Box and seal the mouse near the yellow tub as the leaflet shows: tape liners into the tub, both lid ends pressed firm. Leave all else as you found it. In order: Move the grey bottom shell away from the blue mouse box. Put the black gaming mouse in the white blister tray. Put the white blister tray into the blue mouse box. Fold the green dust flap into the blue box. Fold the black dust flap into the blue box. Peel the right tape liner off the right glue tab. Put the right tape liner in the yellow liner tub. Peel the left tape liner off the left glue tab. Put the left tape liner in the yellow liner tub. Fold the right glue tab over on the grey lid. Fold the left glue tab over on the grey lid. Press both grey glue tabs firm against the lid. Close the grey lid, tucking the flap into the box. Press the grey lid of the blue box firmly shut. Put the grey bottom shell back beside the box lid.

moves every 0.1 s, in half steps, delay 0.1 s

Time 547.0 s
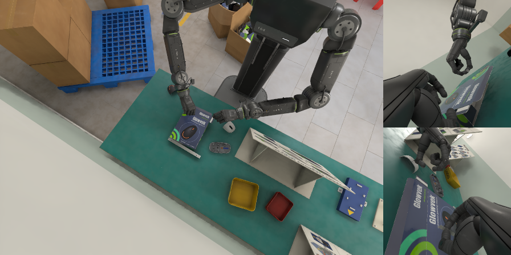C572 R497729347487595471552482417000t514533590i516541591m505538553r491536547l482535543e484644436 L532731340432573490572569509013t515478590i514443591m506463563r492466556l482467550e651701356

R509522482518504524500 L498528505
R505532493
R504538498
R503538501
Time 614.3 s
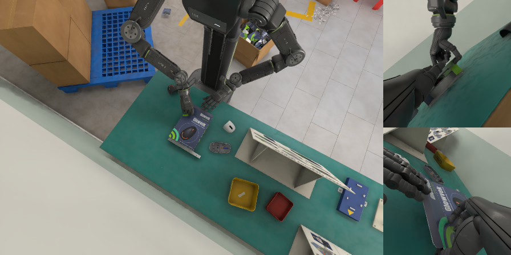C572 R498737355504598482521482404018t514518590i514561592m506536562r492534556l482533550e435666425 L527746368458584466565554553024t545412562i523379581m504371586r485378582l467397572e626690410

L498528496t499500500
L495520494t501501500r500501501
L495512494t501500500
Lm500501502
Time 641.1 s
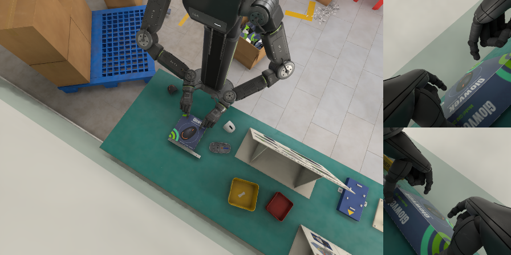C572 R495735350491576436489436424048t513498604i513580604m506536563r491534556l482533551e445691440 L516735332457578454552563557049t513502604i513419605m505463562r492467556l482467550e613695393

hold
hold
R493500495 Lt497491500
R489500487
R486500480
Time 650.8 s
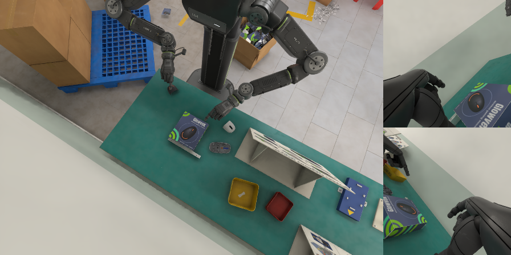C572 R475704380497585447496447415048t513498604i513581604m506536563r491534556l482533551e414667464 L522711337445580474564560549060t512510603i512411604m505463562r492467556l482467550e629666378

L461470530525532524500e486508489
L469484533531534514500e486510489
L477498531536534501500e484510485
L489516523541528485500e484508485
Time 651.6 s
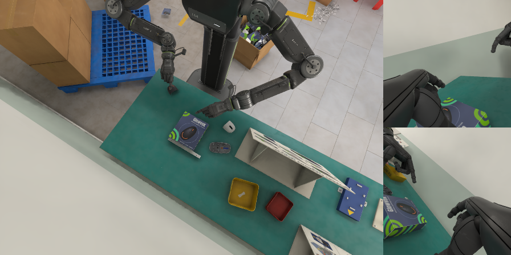C572 R475704380497585447496447415048t513498604i513581604m506536563r491534556l482533551e414667464 L516712345447582522578537551060t512510603i512411604m505463562r492467556l482467550e624668373

L551548425529450444500e482500482
L556538409520438448500e482500482
L558524399510428455500e483502484
L559512396501424466500e484502485
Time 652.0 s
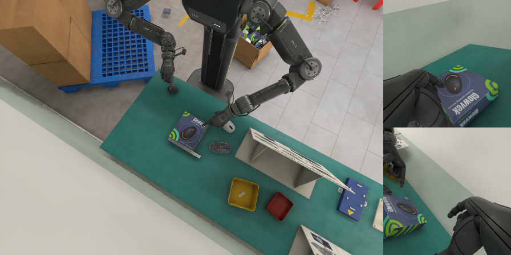C572 R475704380497585447496447415048t513498604i513581604m506536563r491534556l482533551e414667464 L525721332467591525566503575060t512510603i512411604m505463562r492467556l482467550e621668370

L555498401494424474500e485502487
L551490411490432483500e485500487
L542484426488442488500e489500490
L533484444488456494500e490502494
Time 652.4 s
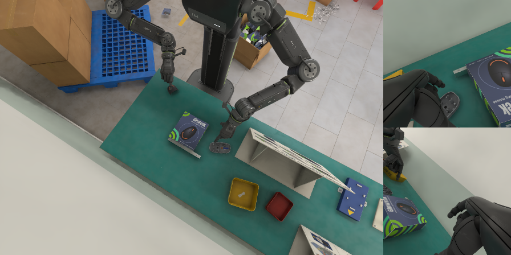C572 R475704380497585447496447415048t513498604i513581604m506536563r491534556l482533551e414667464 L535721315473596511530497595060t512510603i512411604m505463562r492467556l482467550e620668368

L520488464490470498500e493502495
L509492482495484498500
hold
hold
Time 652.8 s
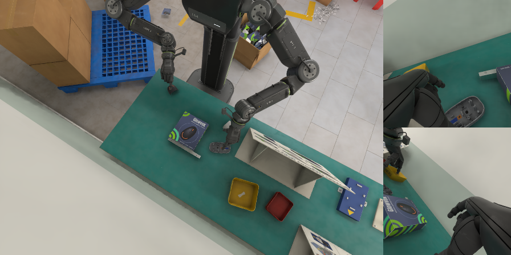C572 R475704380497585447496447415048t513498604i513581604m506536563r491534556l482533551e414667464 L538720308474596502513501599060t512510603i512411604m505463562r492467556l482467550e619668368

hold
hold
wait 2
L499514498498500501500t500491501i500509501
L499530494t500490503i500509503r500500499
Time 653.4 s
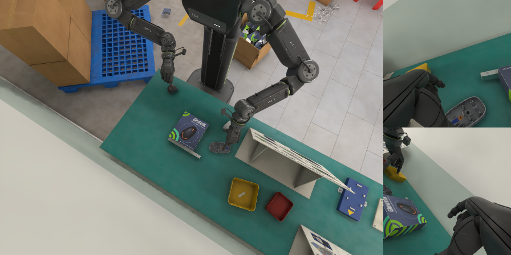C572 R475704380497585447496447415048t513498604i513581604m506536563r491534556l482533551e414667464 L538720308474597502512501599060t512510603i512412604m505463562r492467556l482467550e619668367

L498544492t500495501i500504501
L500548491t500497501i500504501
L498548492t501491501i501511501m500500498r500500499l500500499
L498544492t501484500i501515500m500500497r500500497l501500498
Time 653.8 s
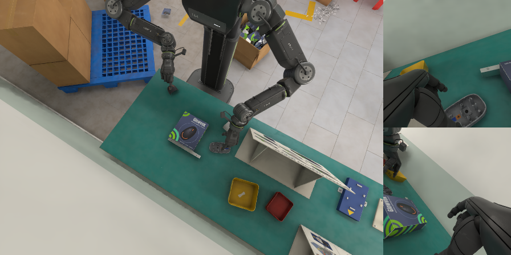C572 R475704380497585447496447415048t513498604i513581604m506536563r491534556l482533551e414667464 L538727306474597502513502599045t512501605i512423607m505463562r492467555l482467550e617671368

L499530494t501483500i501513499
Lm500500497r500500498l501500498
L500504500t499513499i499484498m500500503r500500503l500500502
Lt499504499i499495499l500500502
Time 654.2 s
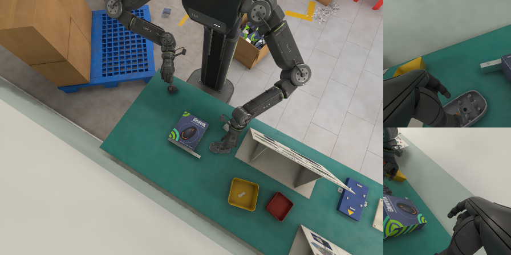C572 R475704380497585447496447415048t513498604i513581604m506536563r491534556l482533551e414667464 L538732305474597502512502599021t514484606i514438607m505463558r492467552l483467548e615674368

Lt499507499i499493499
Lt500507499i500493499m500500501
L500506500t500512499i500488499
L499520498t500512499i500489499
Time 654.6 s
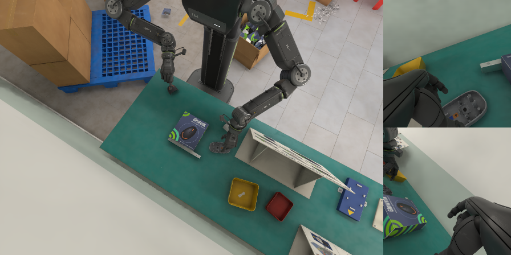C572 R475704380497585447496447415048t513498604i513581604m506536563r491534556l482533551e414667464 L538732305474597501512502599040t513496605i513424606m505463562r492467556l482467550e615674368

L499534494
L498540492t500504500i500497500
L499540494
L499536498
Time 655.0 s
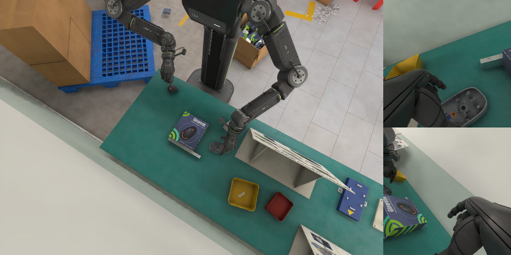C572 R475704380497585447496447415048t513498604i513581604m506536563r491534556l482533551e414667464 L538739304474597502513502599055t512507604i512415605m505463562r492467556l482467550e612678369

L501532502
L501528502
L501522502
hold
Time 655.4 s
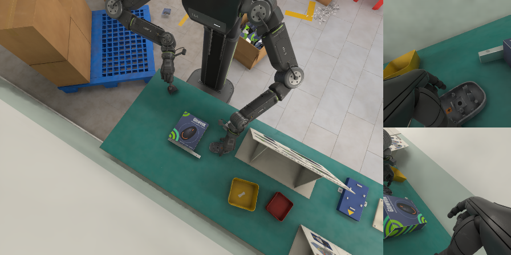C572 R475704380497585447496447415048t513498604i513581604m506536563r491534556l482533551e414667464 L538743303474597501512502599054t512506604i512415605m505463562r492467556l482467550e611680370

hold
hold
Lt500497500i500504500
Lt500495500i500506500
Lt500494500i500505500
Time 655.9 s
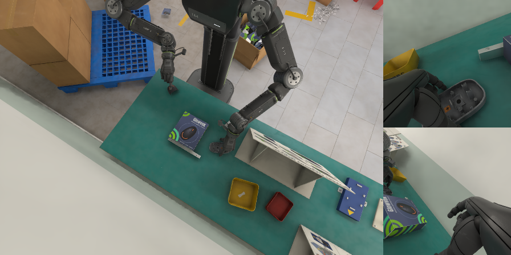C572 R475704380497585447496447415048t513498604i513581604m506536563r491534556l482533551e414667464 L538744303474597502512502599053t512506604i513418605m505463562r492467556l482467550e610680370

Lt500494500i500505500
Lt500493500i500506500
Lt500493500i500505500
Lt500492501i500505500
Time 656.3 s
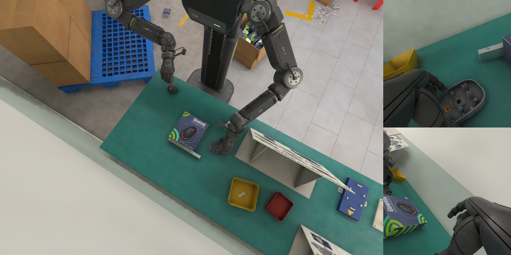C572 R475704380497585447496447415048t513498604i513581604m506536563r491534556l482533551e414667464 L538744304474597502512502599044t513501604i513426605m505463562r492467556l482467550e610680370

Lt499492501i500505500
Li500505500
Lt499495500i500505500
Lt499496500i500503500
Lt500490501i501508500m500500498r500499498l500500499
Lt500485500i501513499m500500497r500500497l500500498
